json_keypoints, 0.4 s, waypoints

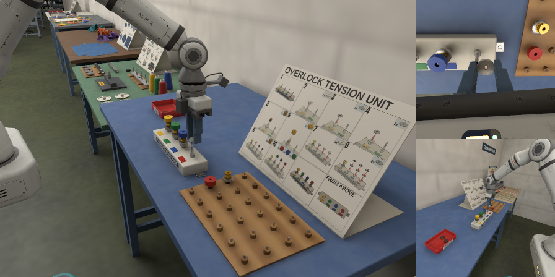R 533 -310 104, -3 -3 -100, -9 -100 3, 26. Camera 79 -982 497, 54 72 -44, 80 -60 -1
{"arm": {"points": [536.5, -306.6, 224.4, 535.4, -287.0, 103.9, 531.1, -332.3, 105.1]}}

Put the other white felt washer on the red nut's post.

{"arm": {"points": [536.4, -295.6, 217.1, 537.4, -284.9, 97.2, 533.8, -304.5, 97.0]}}
